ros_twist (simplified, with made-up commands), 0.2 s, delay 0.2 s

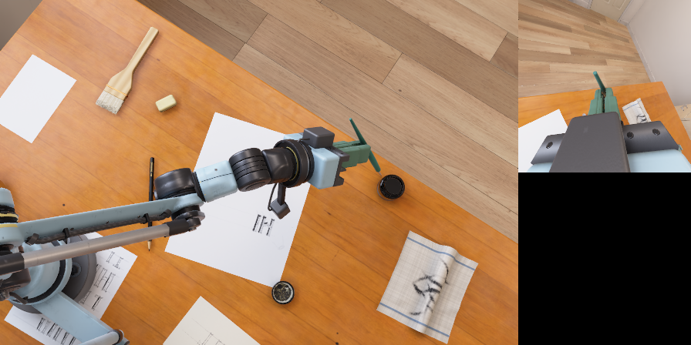R 445 -339 898, 66 -53 -54, -13 -78 61, 7. Camera 193 -313 1698, 17 11 -98, 56 -83 1

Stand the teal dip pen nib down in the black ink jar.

twist: {linear: {x: 0.001, y: -0.006, z: 0.000}, angular: {x: 0.00, y: 0.00, z: 0.00}}
gripper: {position: 0.000}
